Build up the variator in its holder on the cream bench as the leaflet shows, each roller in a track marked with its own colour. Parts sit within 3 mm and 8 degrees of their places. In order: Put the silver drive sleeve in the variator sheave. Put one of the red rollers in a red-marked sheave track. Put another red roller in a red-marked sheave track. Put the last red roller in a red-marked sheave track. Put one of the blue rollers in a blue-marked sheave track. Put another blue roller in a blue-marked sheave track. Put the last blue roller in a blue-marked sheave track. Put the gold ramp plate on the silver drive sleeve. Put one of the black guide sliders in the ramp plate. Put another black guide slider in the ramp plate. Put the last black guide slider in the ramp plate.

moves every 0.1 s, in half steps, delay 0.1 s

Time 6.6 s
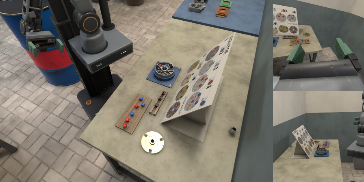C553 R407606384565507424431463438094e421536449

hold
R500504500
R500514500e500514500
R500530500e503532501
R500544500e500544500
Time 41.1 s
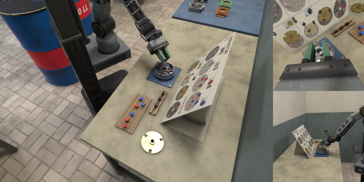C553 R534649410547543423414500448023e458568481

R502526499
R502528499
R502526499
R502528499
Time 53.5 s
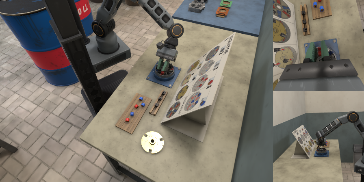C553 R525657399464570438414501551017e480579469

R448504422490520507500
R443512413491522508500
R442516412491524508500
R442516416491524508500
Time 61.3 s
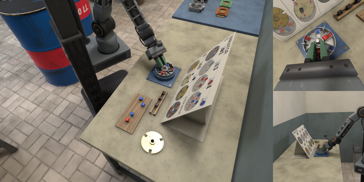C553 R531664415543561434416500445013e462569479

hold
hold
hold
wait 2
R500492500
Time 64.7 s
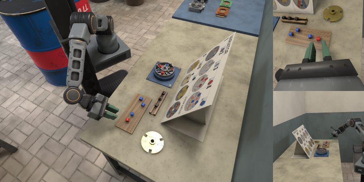C553 R471662340582556486483500402021e437602425

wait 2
R509502499
R522506497
R538510496
R547512495500502500500
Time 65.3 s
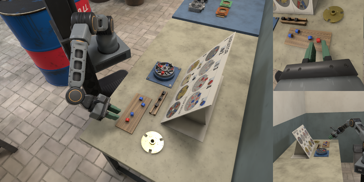C553 R475663339582556486483500402021e439602425

R547514495
R544516495
R531518496
R516518499
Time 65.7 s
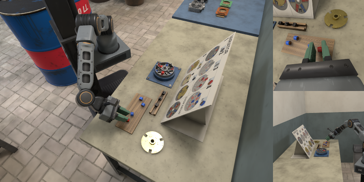C553 R483666338581556485482500402021e442603424

R504514499
R502510499
hold
hold
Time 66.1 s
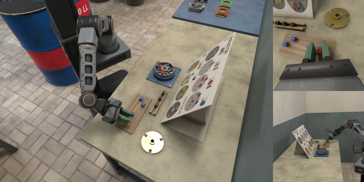C553 R485669338581556485482500402021e443605423

R500500500500500500479
hold
hold
hold
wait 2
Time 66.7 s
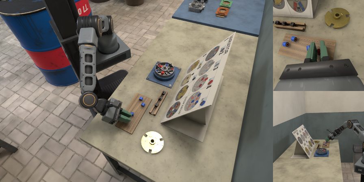C553 R485669338581556485482500402013e443605423

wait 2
R500494500
R500484500
R498474501
R501466504
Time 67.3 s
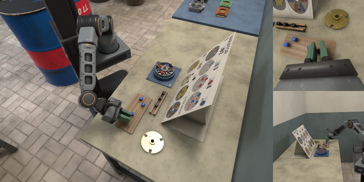C553 R484666338581556485482500402013e443604424

R508456512
R519450526499498503500
R533454550501494504500
R547466572501492504500
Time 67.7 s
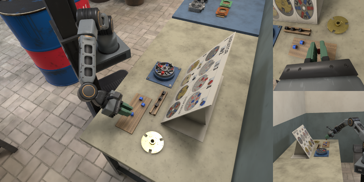C553 R487658342581557485482500402013e444599427

R555480583502490506500
R558490588502490506500
R560494590502490506500
R560496590502490506500
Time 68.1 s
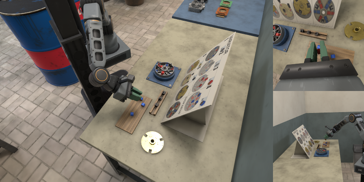C553 R499654359579560491489500401013e449587438

R558498588500488507500
R558500588500488507500
R557498590503490508500
R558498588503490508500
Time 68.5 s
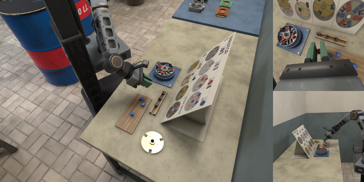C553 R511653378577564497496499400013e453579449

R558498588500490507500
R558498588499490506500
R555496586499490506500
R552498578502492506500
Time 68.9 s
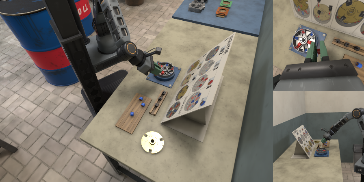C553 R524653397573568502503499400013e456574460

R543498565501494504500
R535498553501494504500
R521498536
R514500522501496502500
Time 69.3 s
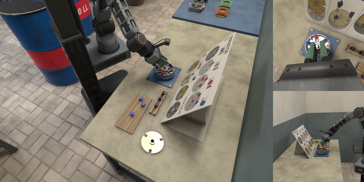C553 R533652410571571505508500400013e458571468

R507500510500498500500
hold
hold
hold
R513502501
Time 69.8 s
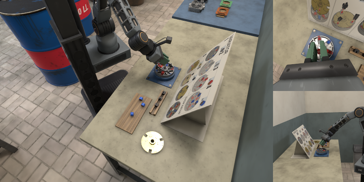C553 R533652412570571506509500400013e458571468

R526508502
R538516503
R543522503
R533532502
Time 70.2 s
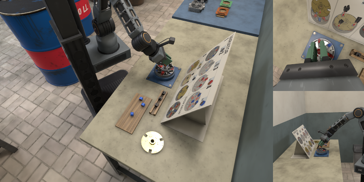C553 R538654412570571506509500400013e460572467

R517538501
R506534501
R501528502
R500520500
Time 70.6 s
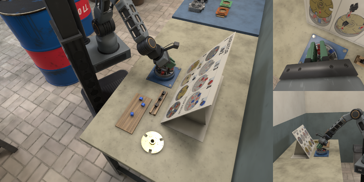C553 R543662412571571506509500400013e465575462

R500514500
hold
hold
hold
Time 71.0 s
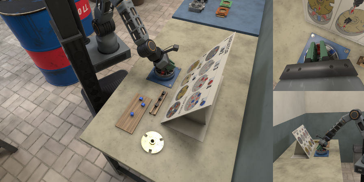C553 R543664412571571506508500400013e466575462

R500500500500500500510
R500500500500500500504
hold
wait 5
R500492500
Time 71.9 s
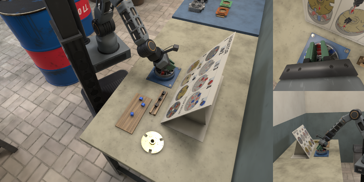C553 R543664412571571506508500400017e466576462

R500482500
R500468500
R496462498
R482460488499504498500
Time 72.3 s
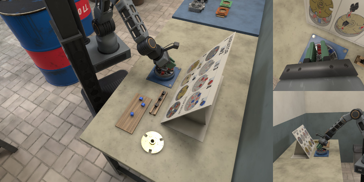C553 R543660412571571506509500400017e465574463

R465464473501510497504
R442478456501518494500
R426492443501522494500
R416504438500524493500
